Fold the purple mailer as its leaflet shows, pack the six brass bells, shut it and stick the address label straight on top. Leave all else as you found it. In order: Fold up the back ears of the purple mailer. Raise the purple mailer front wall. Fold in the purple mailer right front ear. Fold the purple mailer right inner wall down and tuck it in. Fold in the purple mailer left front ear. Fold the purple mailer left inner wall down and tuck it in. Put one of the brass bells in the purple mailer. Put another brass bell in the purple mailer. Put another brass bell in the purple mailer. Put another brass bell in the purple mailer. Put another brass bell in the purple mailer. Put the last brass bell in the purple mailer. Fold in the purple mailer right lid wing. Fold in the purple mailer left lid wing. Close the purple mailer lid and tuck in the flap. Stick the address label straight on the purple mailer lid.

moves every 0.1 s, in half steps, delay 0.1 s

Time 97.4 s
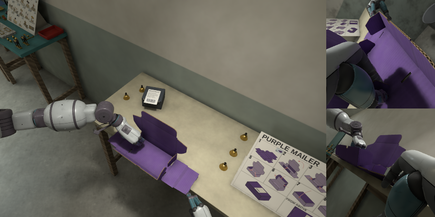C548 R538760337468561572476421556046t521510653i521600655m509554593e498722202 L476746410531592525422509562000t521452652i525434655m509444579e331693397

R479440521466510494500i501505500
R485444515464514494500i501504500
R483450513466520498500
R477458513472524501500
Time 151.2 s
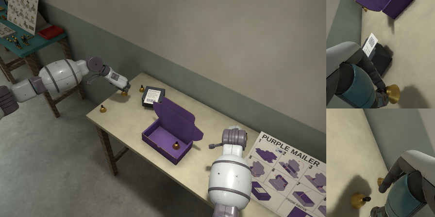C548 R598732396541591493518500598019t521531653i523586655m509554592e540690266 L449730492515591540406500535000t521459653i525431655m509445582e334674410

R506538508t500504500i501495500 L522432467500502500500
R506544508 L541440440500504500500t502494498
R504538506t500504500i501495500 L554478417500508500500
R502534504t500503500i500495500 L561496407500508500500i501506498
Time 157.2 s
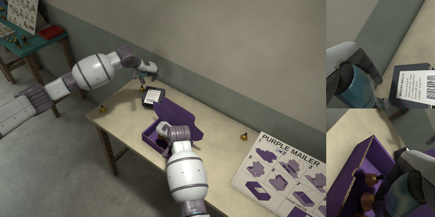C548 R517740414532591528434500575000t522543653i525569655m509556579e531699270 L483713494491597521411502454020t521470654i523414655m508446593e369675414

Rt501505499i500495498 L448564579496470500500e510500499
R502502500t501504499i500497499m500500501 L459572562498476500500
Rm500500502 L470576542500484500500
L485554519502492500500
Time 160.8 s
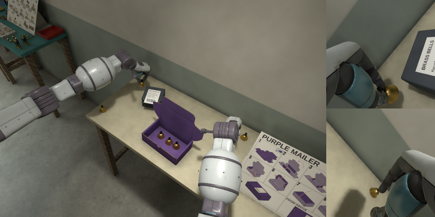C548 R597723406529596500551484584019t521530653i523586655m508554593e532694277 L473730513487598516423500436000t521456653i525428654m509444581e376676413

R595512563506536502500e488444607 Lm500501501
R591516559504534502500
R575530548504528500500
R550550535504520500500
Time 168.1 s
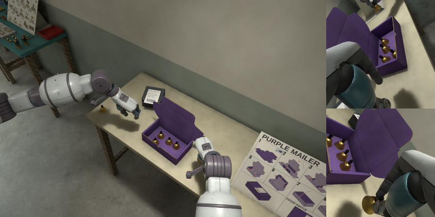C548 R548720377518596521479483596000t521543653i524570655m509556578e538698232 L460723439506598520404500529020t521470653i523414655m509445592e326678405

R405502561498460502500 L405508565500480500500m500501501
R407500565500462502500 L405504565500482500500
R409502565500462502500 L405506565500482500500
R409500563500462500500 L405506565500480500500
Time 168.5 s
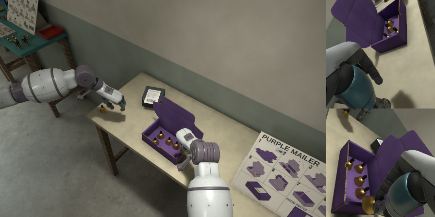C548 R530720389512596525456483588000t521543653i524570655m509556578e537698243 L442724451504598520402500518020t521470653i523414655m509446593e315673403

R409502563500462500500 L405506565500480500500
R415510561500464502500 L407508563500482500500
R438538545500474502500 L425528550500486502500e461470488
R467568524500486500500 L446546537500488502500
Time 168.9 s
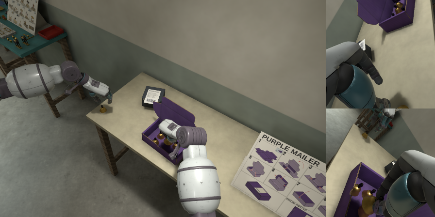C548 R512722402505596527434483573000t521543653i524570655m509556578e534699260 L423726465501598521400501504020t521470653i523414655m509446593e302665399

R488584509 L473538517
R500582502
R502562498 L500498500502500500500
R500538498500500500500
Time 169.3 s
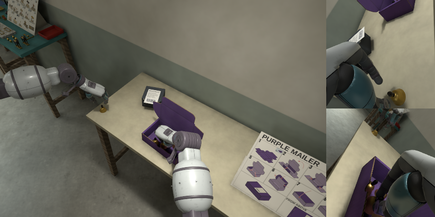C548 R509740404504596527432483571000t521543653i524570655m509556578e528704263 L418731468500598521400500500020t521470653i523414655m509446593e299663398

R498516500 L500500500
hold
hold
hold
Rt502509498i501493498 L504528504t500497500i500504500
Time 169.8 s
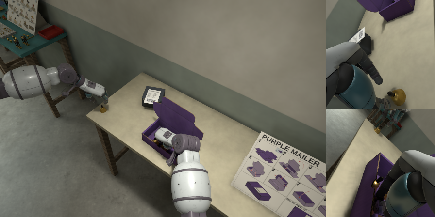C548 R509742404504596526432483571000t521543653i524570655m509556578e528705263 L417731468500598521400500500020t521470653i523414655m509446593e299663398

R502498500t501503499i501497499 L506552506t500494500i500507500
R500496500t500499500i500500499 L504558504
R500488502i500500499 L502540502t500495500i501507500
R500470500t500499500i499501500 L500522500t500495500i501507500
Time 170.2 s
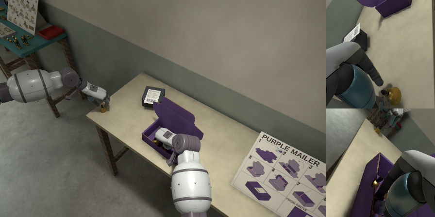C548 R509741404504596526432483571001t521542653i525571655m509556578e528705262 L418739469500598520400500500012t521465654i523420655m509446593e302668398

R500450498t500499500i500501500 Lt500495500i501507500
R504424496t500497500i499503500 Lt500495500i501507500
R510414491500500502500t500493500i499508500m500498503 Lt500495500i500502500
R539428476500500504500t500495500m500499505 Lt500498499i500504499
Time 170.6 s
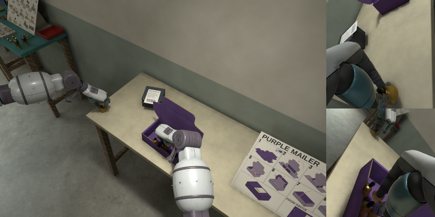C548 R509731404504596527432483571003t521540653i524572654m509556578e531702263 L418742469500598521400500500004t521460654i524427656m509446593e302669397

R568458458500502504500t500498500m500499510 Lt500494498i501508497m500500498
R587478447500502506500 Lm500500496
R591488443500502506500m500500504 Lt501493498i502508497
R593492443500504506500m500500503 Li501507498m500500496
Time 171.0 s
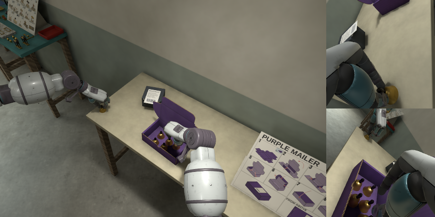C548 R521720396502596527433481572011t521536653i523580655m509554587e537697256 L418742469500598521400500500001t521459653i524430655m509446591e302669397

R591492443500504506500m500500503 L500502500t501492498i501507498m500500496
R589492445500502506500 Lt501491498i501508498m500500496
R591492447500502506500m500500503
R598494457500504508500 Lt501490497i502510497m500500497
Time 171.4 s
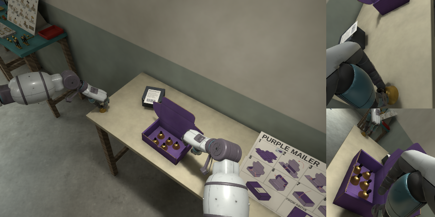C548 R542718383498596528435477573010t521536653i523580655m509554591e542693243 L418742469500598521400500500000t521458653i524431655m509446585e302669397

R601494471503504512500 L500500500t501488497i502511497m500500497
R597496509505504516500e510484532 L500492500
R589500547505506518500e506484572 L500476500t501488496i502512496m500499497
R580502574505506520500e499482602 L500448504
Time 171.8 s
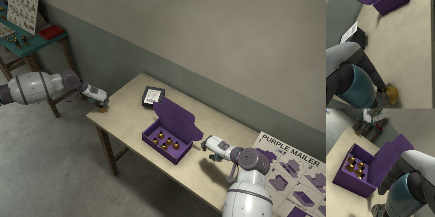C548 R562717380489594532440468574010t521536653i523580655m509554593e543690248 L418741468500598521400500500000t521458653i525431655m509446582e301668397

R568504576507504520500e496480606 L500428504t501491498i501509497m500499497
R541502550505504512500e496484570 L498446502t501492498i500507498
R513502519 L500478496t501494499i500505499m500500499
Lt501493498i501506498m500500501
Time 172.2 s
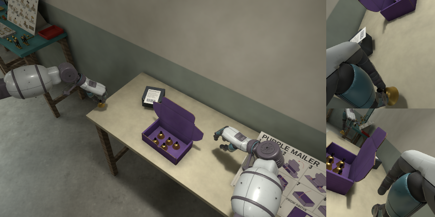C548 R573717392478591535446458574010t521536653i523580655m509554593e543687263 L418730469500598521400500500000t521458653i524431655m509444579e300663398

Lm500500502
R500500500
Lm500500502
L500502504
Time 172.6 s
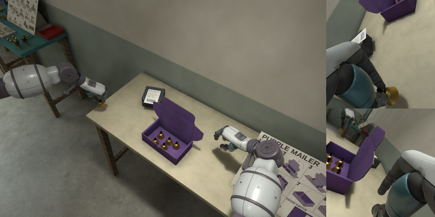C548 R573717392479591535447459574010t521536653i523580655m509554593e543687263 L418730468500598521400500500000t521458653i524431655m509444580e300663398

R500502502
hold
L500500500
hold
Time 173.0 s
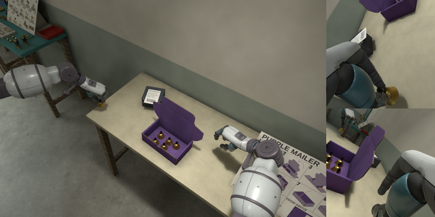C548 R573718393479591535447459574010t521536653i523580655m509554593e543687264 L418730469500598521400500500000t521458653i524431655m509444582e300664398

hold
L510464495500502500500
L525434487500506500500
L550442467500510500500i501507498
L575478444500512500500t502494499i501506498
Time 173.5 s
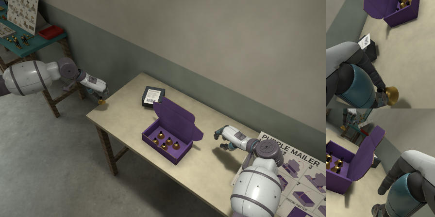C548 R573717393480591535447459574010t521536653i523580655m509554593e543687264 L422721467501598521400500503000t521458653i524431655m509444582e301662400

L589498435500514500500t502493499i501507498
L591498437500516500500t501494498i501506498
L589498435498516500500
L589498433498514500500t501494498e559532515
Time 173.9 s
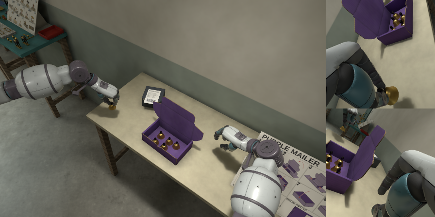C548 R574718393479591535447459574010t521536653i523580655m509554593e543687264 L440720454503598521401500514000t521458653i524431655m509444582e310669402

L589498433500514500500
L589498435500514500500
L589500435500514498500
L589498435500516498500
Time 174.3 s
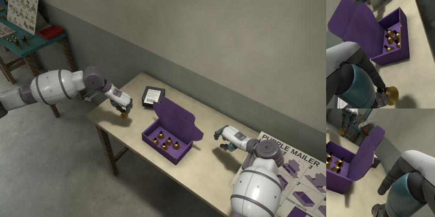C548 R573718393479591535447459574010t521536653i523580655m509554593e543687264 L458720440505598520403500523000t521458653i524431655m509444582e323676405

L589498433500516500500
L589498435500514500500
L589500435500514500500
L587498435500514500500
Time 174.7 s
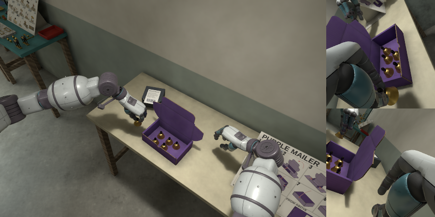C548 R573718393479591535447459574010t521536653i523580655m509554593e543687264 L479720425507598519406500535000t521458653i524431655m509444582e344684407

L589498435500514498500
L589500435500516498500
L589498435500516500500
L589498435500514500500t501492498i501507498
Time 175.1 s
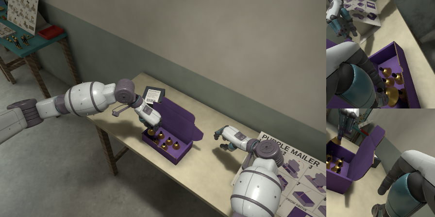C548 R573718393479591535447459574010t521536653i523580655m509554593e543687264 L496720413509598518410500544000t521458653i524431655m509444582e358687406

L587502435500514500500t501494499i501506498
L581512440500514498500t501492499i501507498m500500499e580508490
L556538459500510498500t501493499
L529568478t501492498i501508498
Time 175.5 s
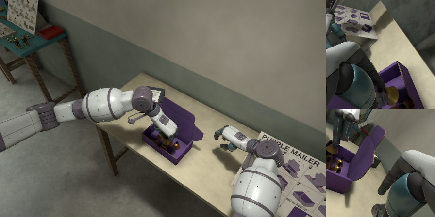C548 R574718393479591535447459574010t521536653i523580655m509554593e543687264 L514722400511598517415500553000t521458654i524431655m509444581e376690404

L508584494t501491497i501510497m500500499
L500578500t502490497i502511496m500500498
L498558502t502489497i502512496
L498538498t502487496
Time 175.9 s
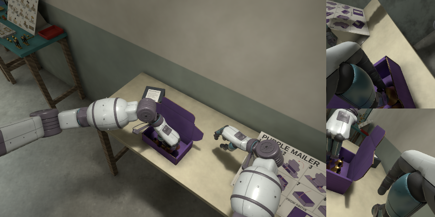C548 R573718393479591535447459574010t521536653i523580655m509554593e543687264 L515739399511598517415500553000t521458653i525431655m509444579e378696399

L500516500t502488496i502511496
Lt501492498i501507498
Lt501495499i501506498
Lm500500501
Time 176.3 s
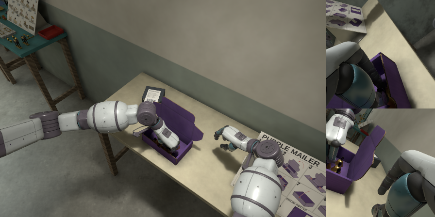C548 R574718393479591535447459574010t521536653i523580655m509554593e543687264 L516741399511598517415501553000t521458653i524431655m509444579e378697399

Lm500500502
Lt501493498
L500498498
hold
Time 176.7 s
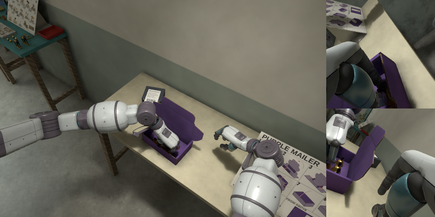C548 R573718393479591535447459574010t521536653i523580655m509554593e543687264 L516741399511598517415501553000t521458653i525431655m509444581e378697399

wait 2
Lt500497499i500503499
L500496500t500500501i500501500
L500490500t500501500i500499500
L500480500
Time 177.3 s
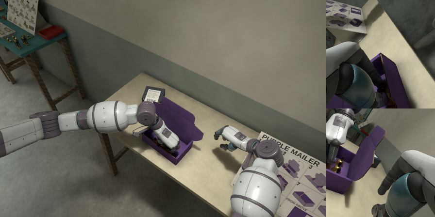C548 R573718393479591535447459574010t521536653i523580655m509554593e543687264 L516740398511598517415501553002t521459654i524430655m509444581e378697399

L500460500t500501499i500499499
L500434500i500499500
L500410502500494500500t500505500i499494500
L498400502498488500500t501507500i499490500m500502504
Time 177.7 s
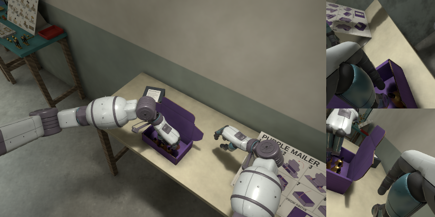C548 R573718393479591535447459574010t521536653i523580655m509554593e543687264 L516730398512598517415501553004t521461653i524429655m509444581e379694401

L494414504496476498500t500508500i498489500m500501505
L494434508494466498500t500504500i499492500
L492450508494462498500t500501500m500502505
L494450508494462496500i500499500m500502505
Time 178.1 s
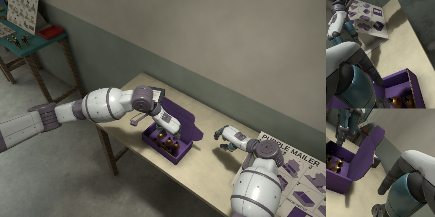C548 R573718393479591535447459574010t521536653i523580655m509554593e543687264 L514713400509598516407503536017t521468653i523417655m509446586e378690404

L494450508496460496500m500501504
L495450510496460496500m500499503
L494450508494460496500
L495450510494460496500m500499502
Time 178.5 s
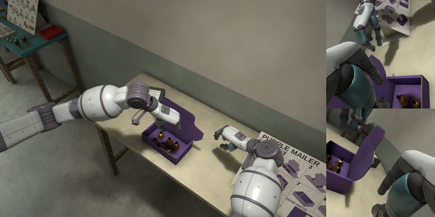C548 R573718393479591535447459574010t521536653i523580655m509554593e543687264 L513703402508599515400507507016t521468653i523416655m509447591e378690404

L497452512496462496500
L499454516496462496500
L505458526496460496500
L512462535496460496500
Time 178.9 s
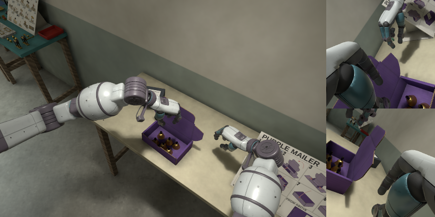C548 R573718393479591535447459574010t521536653i523580655m509554593e543687264 L513692405507599512404509475016t521468653i523416655m509446592e382690403

L518464545496462494500
L523468551496462494500e534486502
L525470555498460494500
L527472555498460494500
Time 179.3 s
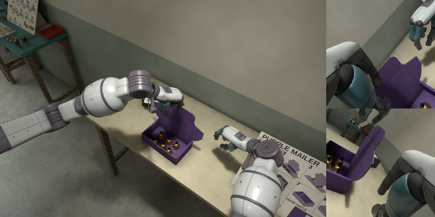C548 R573718393479591535447459574010t521536653i523580655m509554593e543687264 L516686414508599510413511452016t521468653i523416655m509446592e387689403

L527488555498462492500
L525504553498464492500
L516510535500476496500
hold
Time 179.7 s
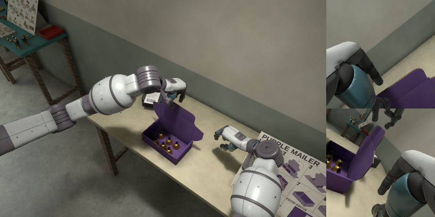C548 R573718393479591535447459574010t521536653i523580655m509554593e543687264 L521684425510599509430513430016t521468653i523416655m509446592e395687402

hold
hold
hold
hold
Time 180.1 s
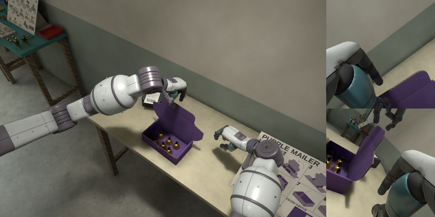C548 R573718393479591535447459574010t521536653i523580655m509554593e543687264 L522684426510599510431514429016t521468653i523416655m509446592e396687402

R486502509 L506528498t500496500i500504500
R473502517 L510552495500502500500t500495500i501506500
R465504522 L506562496t500495500i501506500
R465500522 L502546500t500495500i501506500
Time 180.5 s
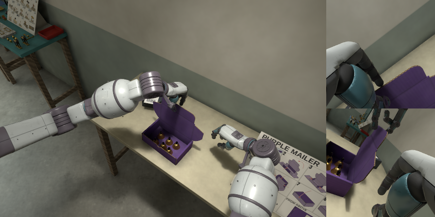C548 R569718395479591535447459574010t521536653i523580655m509554593e541688264 L523692425510599510430514430009t522463653i524422655m509446592e395691399

R465500522 L500528500t500496500i501506500
R465502522 L500512498t500496500i501506500
R467502522 L500508500t500496500i501506500
R469504522 Lt500495500i500506500
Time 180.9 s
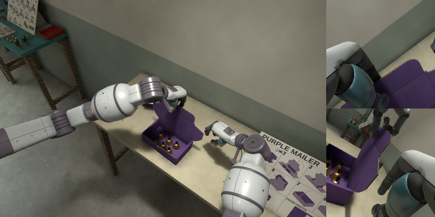C548 R562718399480591535447459574010t521536653i523580655m509554593e540690266 L523695425510599510430514430002t522459653i525428655m509446591e394692398

R481504515 Lt500495500i500506500
L500506500t499495500i500505500
Lt500497500
Lt501488496i502514495m500499500
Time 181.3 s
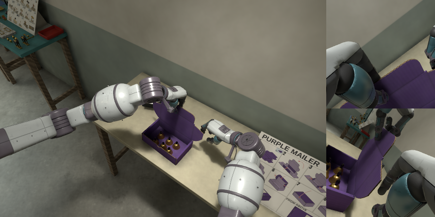C548 R559719402480591535447459574010t521536653i523580655m509554593e539691267 L523696425510599510430514430000t521454654i525433656m509446591e394693398

L500508500t503475490i505526489m500499497e496498504
L500510500t504466483i507535481m500500496
L500518500t504467484i507534482m500500496
L502526500t504467485i507535482m500500496
L502526500m500500496
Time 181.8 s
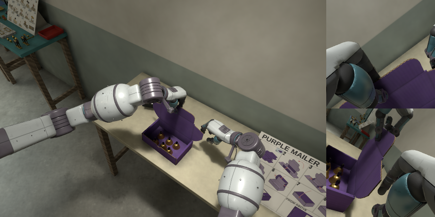C548 R559719402480591535447459574010t521536653i523580655m509554593e539691267 L523696425510599510431515430000t522452652i525435655m509446587e394692399

Lt504467485m500500496
L502526502
Lm500500497
hold
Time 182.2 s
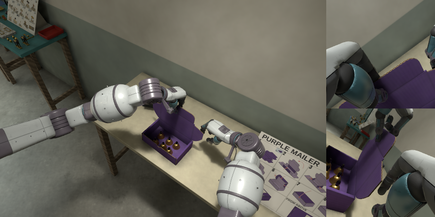C548 R559719402480591535447459574010t521536653i523580655m509554593e539691267 L523696425511599511431515429000t522451652i525435655m509445582e393693399

Lm500499498
R504498504
hold
hold
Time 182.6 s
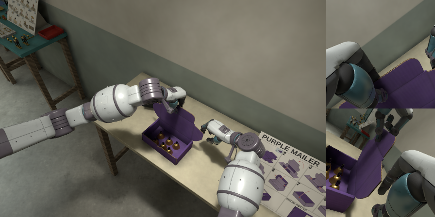C548 R559718402480591535447459574010t521536653i523580655m509554593e539691267 L523696425511599510431515429000t522451652i525435655m509444579e393693399

R504502504
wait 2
R487502481502506498500
R470500460506514498500e498528416
R457502450508520496500e492536394
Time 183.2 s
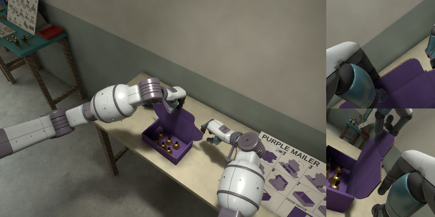C548 R558718401481591536448459575010t521536653i523580655m509554593e539692265 L523696425511599510431515429000t522451652i525435655m509444579e393693399

R450500459510522495500e487534401
R441504475510524495500
R437504491510524493500
R436504509512522493500
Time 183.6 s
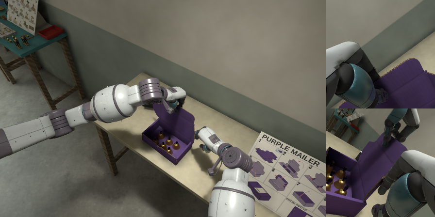C548 R548718392491590543459457580010t521536653i523580655m509554593e536699244 L523696424511599510431515429000t522452652i525435655m509444579e393693399

R439506525516522493500
R450506539518524491500i500501500
R460506548518524491500
R477506555518524491500i500503501
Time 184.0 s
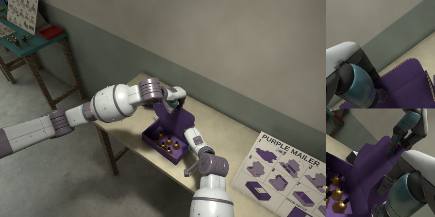C548 R537718396504585552470451582010t521536653i523579654m509554593e530706239 L523696425511599510431515429000t522451652i525435655m509444579e393693399

R493506552514520491500
R503502510502502498500i499504501
R512500461490484505500i499504501
R533498440484476509500
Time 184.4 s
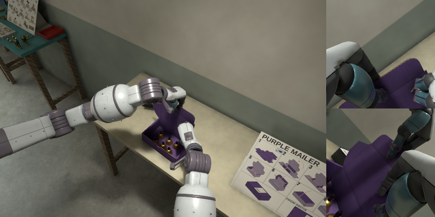C548 R534719404513581557477446581010t521536653i524579655m509554593e522713243 L523696425511599510431515429000t522451652i525435655m509444579e393693399

R549500445483474511500e565438473
R566502460483474511500e552448495
R573502474486476509500i500499499
R551500487492484504500
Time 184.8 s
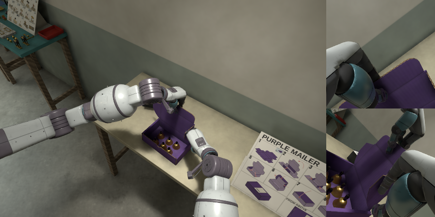C548 R542718392499587549466454582011t521536653i523582656m509554593e535701237 L523696425511599511431515429000t522451652i525435655m509444579e393693399

R522502497
hold
hold
hold
